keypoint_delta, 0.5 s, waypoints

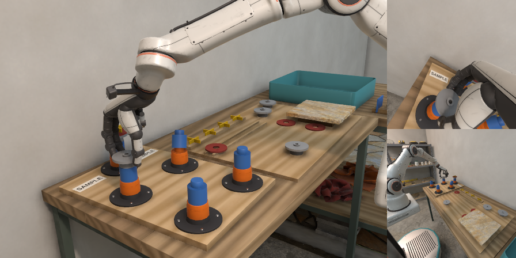R -191 393 923, 0 100 0, -68 0 73, 67, tips 22 19 177, 34 108 178, 9 107 178, -14 60 80, -31 60 72. Base. Camera 1355, -1 34 94, 100 4 0

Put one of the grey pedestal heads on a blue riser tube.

R509465513510500485490501508t500491500i500512500m500512500r500500504l501497503 B500500500
